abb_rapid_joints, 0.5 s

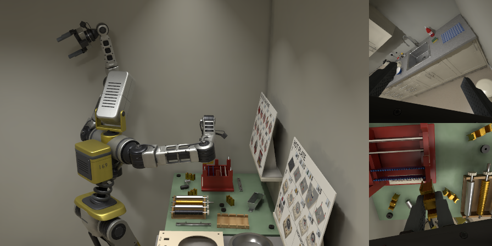R joints 100 54 -87 97 -82 101 80, 453 -265 1045, -1 1 -100, -58 -81 0, 17. L joints 150 -9 11 43 15 104 119, -21 277 1624, -78 47 -42, 59 31 -75, 110. Torso joints 407. Base. Camera -906 -1544 1806, 65 70 -29, 73 -68 -1
T_ROB_R: MoveAbsJ [100.5,53.7,-86.6,97.1,-81.6,100.9,80.0], vmax, fine, tool0;
T_ROB_R: g_MoveTo 17.4;
T_ROB_L: MoveAbsJ [150.1,-8.8,11.1,42.5,14.9,104.2,119.3], vmax, fine, tool0;
T_ROB_L: g_MoveTo 110.0;
Set_torso [407.3];
Set_base [0.0,0.0,0.0];

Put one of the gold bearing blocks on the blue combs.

T_ROB_R: MoveAbsJ [97.2,53.4,-88.0,93.9,-84.5,97.0,86.5], vmax, fine, tool0;
T_ROB_R: g_MoveTo 0.0;
T_ROB_L: MoveAbsJ [150.0,-8.8,11.1,42.6,14.9,104.2,119.3], vmax, fine, tool0;
Set_base [-0.1,0.0,0.0];
